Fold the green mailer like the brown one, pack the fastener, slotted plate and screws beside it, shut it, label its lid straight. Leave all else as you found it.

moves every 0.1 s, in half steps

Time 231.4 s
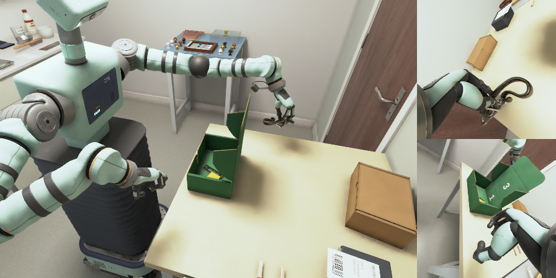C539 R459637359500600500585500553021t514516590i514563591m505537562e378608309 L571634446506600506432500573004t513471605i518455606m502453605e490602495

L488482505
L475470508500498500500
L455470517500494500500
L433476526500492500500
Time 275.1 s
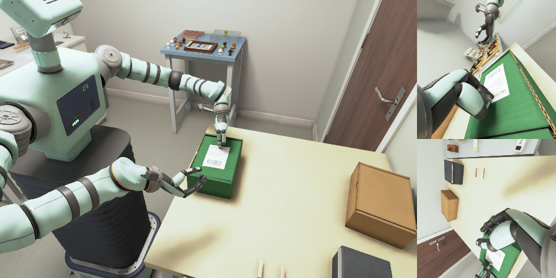C539 R493623363581488557532591473014t512526604i518553605m503553605e401588297 L510647420503595469493531595000t518463567i514460604m505464562e463626510

Li499500500
hold
Li499499500
Li500501499
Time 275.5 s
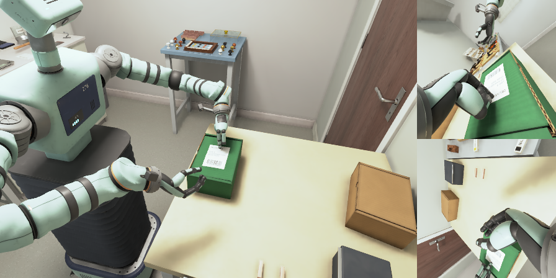C539 R493624363581488557532591473014t512526604i518553605m503553605e400588297 L510647420503595469493531595000t518463567i514460605m505464562e463625510

L499504498i500500499
L496502493
L491502484i500500499
L489504475i499500500
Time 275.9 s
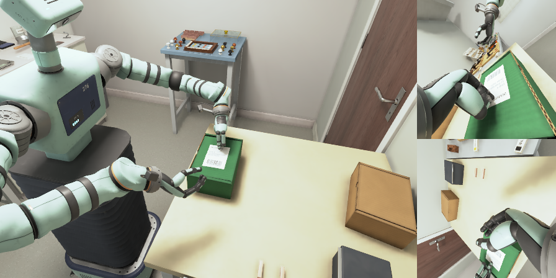C539 R493624364581488557532591473014t512526604i518553605m503553605e400588297 L510647418503595469493531595000t518464568i515464603m505464562e463626509

L489504468
L487504463i499497501
L488504461
L488504461i499496501
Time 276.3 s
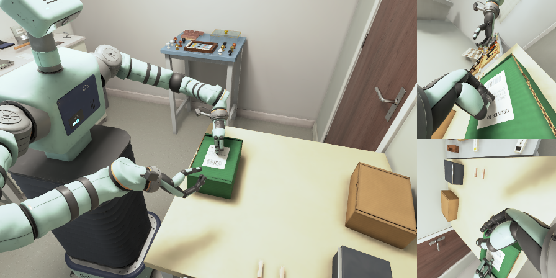C539 R493623364581488557532591473014t512526604i518553605m503553605e400588297 L507647410503595469493531595000t518464568i515465603m505464562e465626505

L488506461i499495501
L488504461i498494501
L486504462i498493502
L489504465i498493502
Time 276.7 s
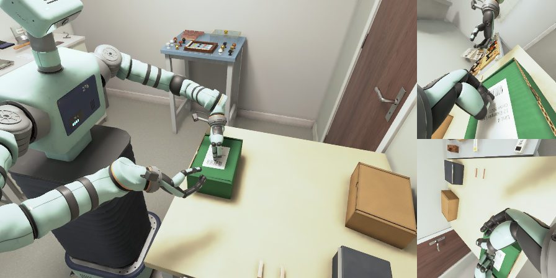C539 R493624364581488557532591473014t512526604i518553605m503553605e400588297 L505647402502595469493531595000t518464568i515463603m505464562e467626499

L489504468i498493502
L492502478i498493502
L495500488i498492502
L498496494i498491502
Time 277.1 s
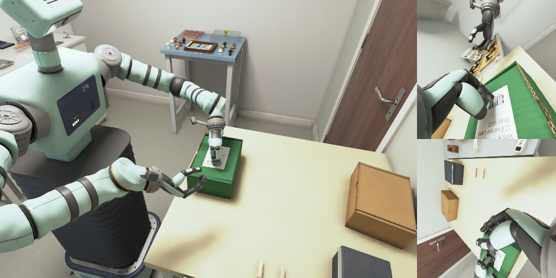C539 R493624363581488557532591473014t512526604i518553605m503553605e400588297 L504647398502595469493531595000t518463568i515461604m505464562e467626496

R498496501 L499494498i498491502
L498490501i498491501
L497486503i499495501
L497484503i500501500
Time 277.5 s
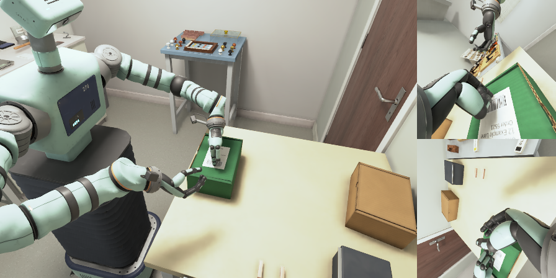C539 R493623363581488557532591473014t512526604i518553605m503553605e400588297 L504645398503595469493531595000t518463567i514456606m505464562e468625496

L500478506i501503499
L506456529i500503499
L512436555
L518438577i500501500
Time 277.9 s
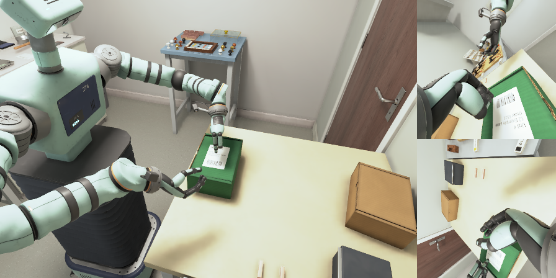C539 R493623363581488557532591473014t512526604i518553605m503553605e400588297 L506636406503595469493531595000t518463567i514459605m505464562e469620500

L521452587
L523464593
L525468594
L525470594
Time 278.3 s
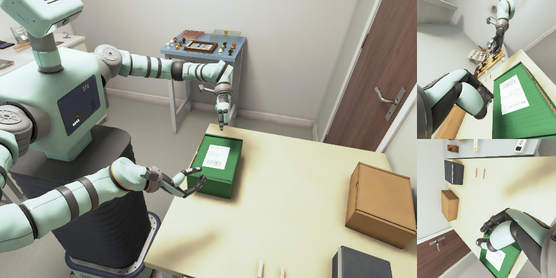C539 R493623363581488557532591473014t512526604i518553605m503553605e400588297 L512628426503595469493531595000t518463567i514460605m505464562e466615513

L525470594
L523470593
L521470587
L513480552
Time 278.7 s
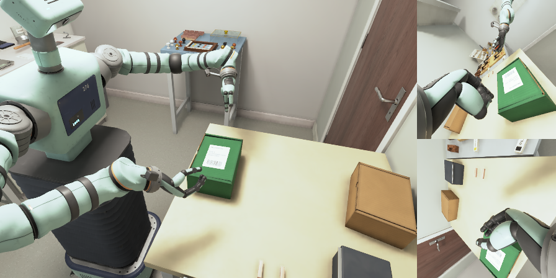C539 R493623364581488557532591473014t512526604i518553605m503553605e400588297 L517622445503595469493531595000t518463567i514460605m505464562e462611523

L503492516
hold
L499498498
hold
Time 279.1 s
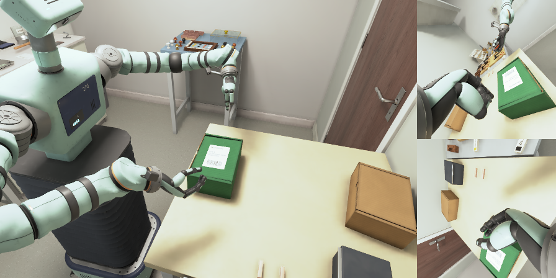C539 R493624363581488557532591473014t512526604i518553605m503553605e400588297 L518622446503595469493531595000t518463567i514460605m505464562e462610523

hold
hold
hold
hold
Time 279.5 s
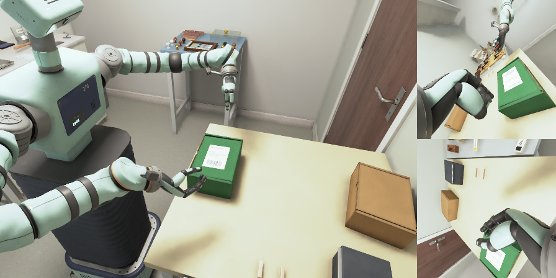C539 R493623364581488557532591473014t512526604i518553605m503553605e400588297 L518622446503595469493531595000t518463567i514460605m505464562e462610523

hold
hold
hold
hold
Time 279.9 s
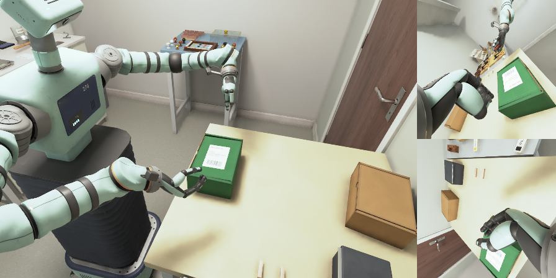C539 R493623363581488557532591473014t512526604i518553605m503553605e400588297 L518622446503595469493531595000t518463567i514460605m505464562e462610523

done
